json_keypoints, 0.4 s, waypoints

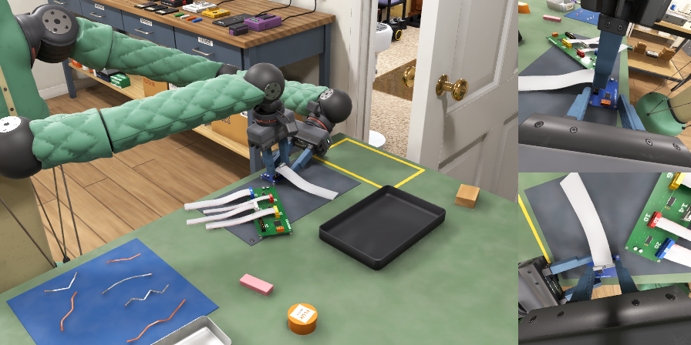R 810 386 44, 1 16 -99, -1 -99 -16, 38. L 798 421 18, -1 -89 -46, -100 2 -1, 49. Camera 1584 -418 670, -62 60 -50, 71 70 -4
{"right": {"points": [809.2, 366.6, 162.8, 810.7, 414.2, 49.0, 810.0, 357.4, 39.8]}, "left": {"points": [799.7, 527.5, 73.1, 763.6, 421.6, 17.9, 832.6, 420.1, 18.6]}}

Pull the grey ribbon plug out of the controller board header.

{"right": {"points": [799.2, 386.9, 175.3, 809.4, 398.2, 55.9, 808.9, 378.2, 55.6]}, "left": {"points": [799.9, 527.4, 67.2, 768.6, 422.2, 10.3, 827.6, 421.0, 10.6]}}
